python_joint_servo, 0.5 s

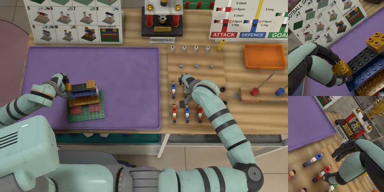R joints 5 80 -8 113 86 -57 25, 434 -400 923, 0 0 -100, 95 30 0, 39, tips 13 13 104, 20 65 105, 5 65 105. L joints 39 28 -41 126 62 -132 119, 428 78 936, 3 -14 -99, -99 -15 -1, 26, tips 13 -19 104, 20 -58 106, 6 -58 105. Torso joints 272. Base. Camera 19 -237 1949, 35 0 -94, 1 -100 0
right.servo_j([0.083, 1.392, -0.148, 1.964, 1.499, -0.994, 0.442])
right.gripper.move(0.039)
right.move_thumb(0.013, 0.013, 0.104)
right.move_index(0.020, 0.065, 0.105)
right.move_middle(0.005, 0.065, 0.105)
left.servo_j([0.678, 0.489, -0.713, 2.206, 1.090, -2.303, 2.080])
left.gripper.move(0.026)
left.move_thumb(0.013, -0.019, 0.104)
left.move_index(0.020, -0.058, 0.106)
left.move_middle(0.006, -0.058, 0.105)
torso.move(0.272)
base.move(0.000, 0.000, 0.000)

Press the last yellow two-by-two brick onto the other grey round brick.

right.servo_j([0.087, 1.391, -0.150, 1.962, 1.500, -0.996, 0.443])
right.gripper.move(0.040)
right.move_thumb(0.013, 0.012, 0.104)
right.move_index(0.020, 0.066, 0.105)
left.servo_j([0.669, 0.495, -0.727, 2.196, 1.061, -2.268, 2.063])
left.gripper.move(0.011)
left.move_thumb(0.018, -0.052, 0.091)
left.move_index(0.018, -0.040, 0.100)
left.move_middle(0.005, -0.043, 0.099)
